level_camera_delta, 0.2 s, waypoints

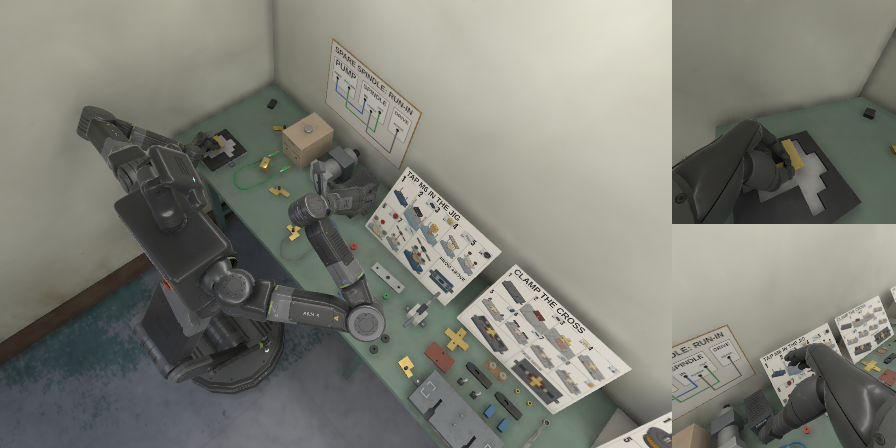R 142 979 660, 9 64 77, 100 -4 -8, 96, tips 15 -12 123, 21 106 124, 4 106 125, -13 107 122, -28 104 102. L -344 1383 1097, 52 76 40, 59 2 -81, 0, tips 15 -37 125, 16 -58 125, 6 -45 62, -10 -43 56, -22 -42 51. Base. Camera 2282, 9 87 48, 99 -10 0

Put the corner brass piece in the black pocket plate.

R500500500 L500503500500500500501t501485495i503516494m500501501r500500500l500500500 B500500500
